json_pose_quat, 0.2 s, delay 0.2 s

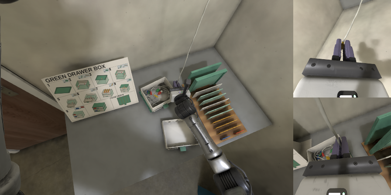R 613 -26 160, 87 38 -31, 40 -92 0, 3. L 622 -20 789, 49 -28 -83, 3 95 -31, 10. Base. Head 17 66. Camera 217 17 803, 39 12 -91, 30 -95 0
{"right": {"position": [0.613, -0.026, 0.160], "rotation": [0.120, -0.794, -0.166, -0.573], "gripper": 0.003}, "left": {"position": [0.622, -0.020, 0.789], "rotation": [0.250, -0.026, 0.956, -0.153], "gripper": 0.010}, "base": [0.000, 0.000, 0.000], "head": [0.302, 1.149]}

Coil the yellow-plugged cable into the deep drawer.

{"right": {"position": [0.649, 0.023, 0.130], "gripper": 0.001}, "left": {"position": [0.659, 0.030, 0.759], "rotation": [0.212, -0.093, 0.961, -0.151], "gripper": 0.000}}
